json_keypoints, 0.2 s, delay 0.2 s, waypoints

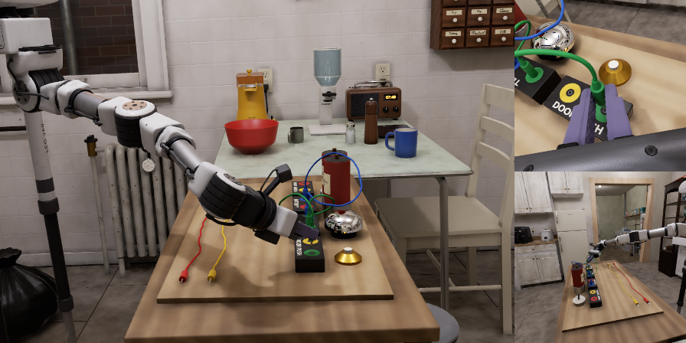R 936 -283 89, 60 60 -52, 71 -71 0, 12. Camera 1022 -1301 496, -17 95 -26, 99 16 -4
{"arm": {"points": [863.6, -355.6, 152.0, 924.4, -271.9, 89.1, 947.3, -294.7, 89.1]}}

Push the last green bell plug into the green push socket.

{"arm": {"points": [864.1, -354.9, 148.9, 929.0, -275.8, 85.4, 943.4, -290.1, 85.5]}}
